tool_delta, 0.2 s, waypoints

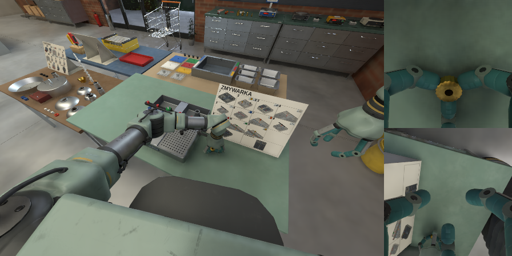R 449 368 226, 0 100 0, -66 0 -75, 48, tips 0 -32 147, 28 16 147, -28 16 147. L 116 652 363, 0 100 1, -7 -1 100, 22, tips 0 20 132, 16 -9 132, -15 -8 132. Base. Camera 654, 0 78 63, 100 0 0

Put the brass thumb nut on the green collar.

R500500500500500500501t500500500i500500500m499499500 L503502485500500499484t500494497i491504495m509504495 B500500500
